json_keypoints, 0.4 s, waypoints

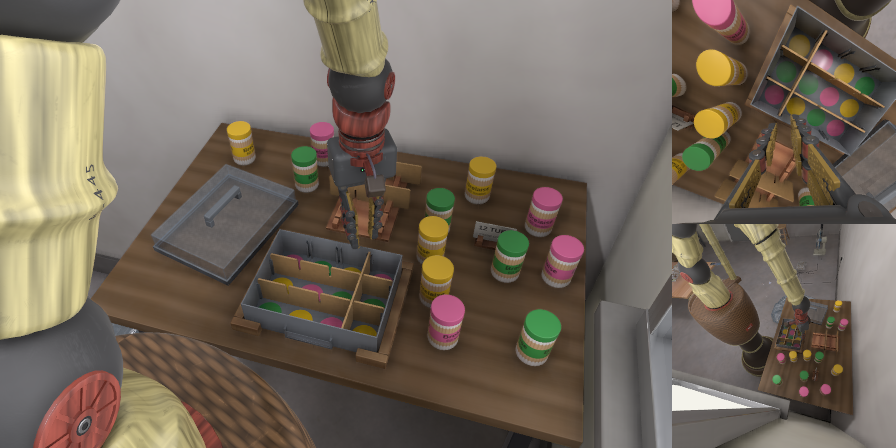R 540 140 97, 0 0 -100, -79 61 0, 22. Base. Camera 46 -237 766, 52 45 -72, 63 -78 -4
{"arm": {"points": [540.4, 140.5, 217.0, 556.6, 127.1, 97.0, 523.4, 152.8, 97.0]}, "base": [0.0, 0.0, 0.000]}

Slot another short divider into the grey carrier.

{"arm": {"points": [601.1, 175.5, 217.1, 621.6, 170.9, 97.1, 580.6, 179.7, 97.1]}, "base": [0.2, 0.1, 0.000]}
